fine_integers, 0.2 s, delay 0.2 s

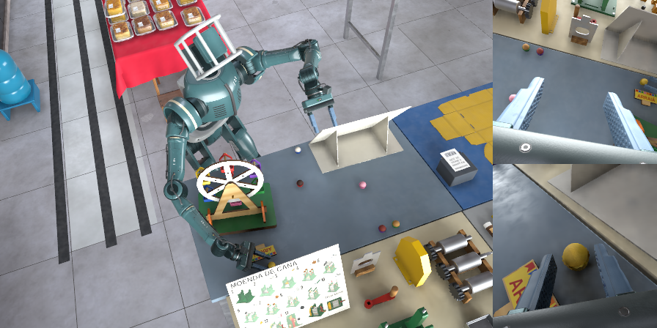R 664 -404 33, 76 45 -47, 52 -86 1, 43. L 608 51 424, 65 -34 -68, -46 -89 0, 68. Base. Camera 1173 -895 1631, -45 41 -79, 75 66 -9
66382,-40381,3286,-23884,-6750,-14456,4350,60834,5146,42393,26363,-6422,11555,6777,0,0,0

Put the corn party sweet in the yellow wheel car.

67512,-39771,2557,-23884,-6750,-14456,4350,60853,5136,42404,26357,-6426,11549,6777,-21,-7,0
